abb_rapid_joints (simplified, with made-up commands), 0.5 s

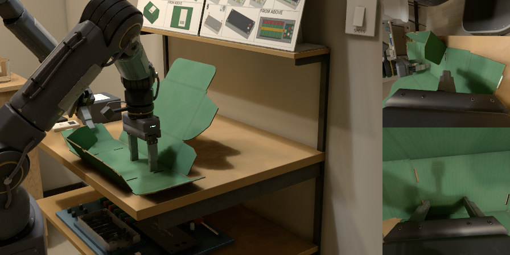R joints -7 45 23 95 -41 59 52, 465 -42 795, 0 0 -100, -1 100 0, 83. L joints -4 29 -28 106 42 67 -45, 423 179 841, 0 -73 -68, 0 68 -73, 0. Torso joints 393. Base. Camera -160 -1176 1287, 54 79 -30, 82 -57 -3
T_ROB_R: MoveAbsJ [-7.1,45.4,23.4,95.0,-41.4,59.2,52.0], v10, fine, tool0;
T_ROB_R: g_MoveTo 83.5;
T_ROB_L: MoveAbsJ [-4.4,28.6,-28.2,106.0,41.7,66.8,-45.3], v10, fine, tool0;
T_ROB_L: g_MoveTo 0.0;
Set_torso [393.0];
Set_base [0.0,0.0,0.0];

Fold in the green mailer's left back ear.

T_ROB_R: MoveAbsJ [-7.0,46.4,22.9,95.3,-42.0,58.1,52.3], v10, fine, tool0;
T_ROB_R: g_MoveTo 83.9;
T_ROB_L: MoveAbsJ [-0.2,43.5,-28.6,79.4,42.4,81.7,-34.8], v300, fine, tool0;
Set_torso [392.1];
Set_base [0.1,0.0,0.0];
